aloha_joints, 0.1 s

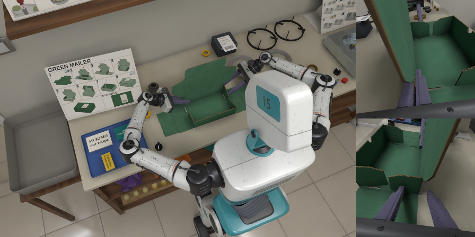R joints 77 50 -88 77 -45 62 -80, 531 -139 32, 0 79 -62, 100 0 0, 55. L joints 75 44 -88 74 -39 58 -83, 540 87 30, 0 -85 -53, -100 0 0, 3. Torso joints 328. Base. Camera -202 395 1280, 46 -16 -87, -36 -93 -2
[1.302, 0.765, -1.538, 1.299, -0.686, 1.006, -1.450, 0.02, 1.341, 0.864, -1.535, 1.347, -0.780, 1.082, -1.395, 0.43, 0.328, 0.000, 0.000, 0.000]

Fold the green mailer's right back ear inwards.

[1.301, 0.766, -1.538, 1.303, -0.688, 1.000, -1.450, 0.00, 1.283, 0.819, -1.495, 1.309, -0.724, 1.057, -1.444, 0.12, 0.328, 0.000, 0.000, 0.000]
